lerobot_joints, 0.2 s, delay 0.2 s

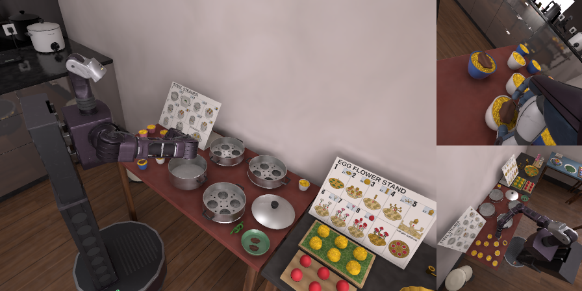R joints 73 12 -107 90 102 -43 -52, 359 115 44, 0 -1 -100, -48 88 -1, 30, tips 12 10 91, 13 68 91, 5 37 62, -8 34 56, -18 33 50. Torso joints 646. Base. Camera -71 -1013 1044, 47 64 -61, 83 -56 4
{"j1.pos": 73.0, "j2.pos": 12.2, "j3.pos": -107.2, "j4.pos": 90.2, "j5.pos": 102.5, "j6.pos": -42.9, "j7.pos": -52.1, "grip.pos": 38, "thumb_x.pos": 12.3, "thumb_y.pos": 9.7, "thumb_z.pos": 90.9, "index_x.pos": 12.9, "index_y.pos": 68.4, "index_z.pos": 91.3, "middle_x.pos": 5.2, "middle_y.pos": 36.7, "middle_z.pos": 62.0, "ring_x.pos": -8.1, "ring_y.pos": 34.0, "ring_z.pos": 55.8, "little_x.pos": -18.1, "little_y.pos": 32.8, "little_z.pos": 49.7, "t1.pos": 646.4, "forward.pos": 0.0, "left.pos": 0.0, "turn_left.pos": 0.0}

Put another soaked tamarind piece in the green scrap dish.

{"j1.pos": 72.8, "j2.pos": 11.8, "j3.pos": -108.5, "j4.pos": 89.3, "j5.pos": 103.1, "j6.pos": -41.6, "j7.pos": -53.2, "grip.pos": 37, "thumb_x.pos": 12.3, "thumb_y.pos": 9.7, "thumb_z.pos": 90.9, "index_x.pos": 12.8, "index_y.pos": 68.4, "index_z.pos": 91.2, "middle_x.pos": 5.2, "middle_y.pos": 36.7, "middle_z.pos": 62.1, "ring_x.pos": -8.1, "ring_y.pos": 34.0, "ring_z.pos": 55.9, "little_x.pos": -18.0, "little_y.pos": 32.8, "little_z.pos": 49.8, "t1.pos": 646.4, "forward.pos": 0.0, "left.pos": 0.0, "turn_left.pos": 0.0}
